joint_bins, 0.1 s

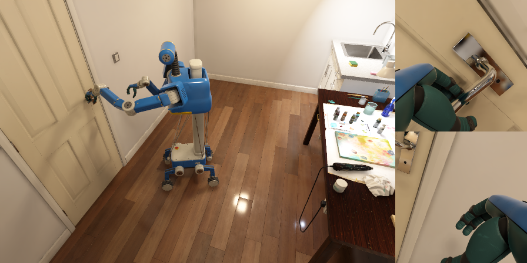R joints 19 17 -21 143 -20 -115 61, 487 -176 197, 40 10 -91, 73 -64 25, 51, tips 15 14 125, 21 79 125, 4 80 125. L joints 75 25 -46 62 48 -55 23, 782 -22 248, 25 -11 -96, -87 40 -27, 21, tips 15 -29 124, 21 -65 125, 4 -67 125. Torso joints 555. Base. Camera 16 1686 1272, -6 -76 -65, -100 9 -2

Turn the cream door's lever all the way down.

128 128 128 128 128 128 128 134 128 128 128 128 128 128 128 128 128 124 126 127 126 125 133 129 44 128 126 128 128 129 128 128 129 128 128 128 128 128
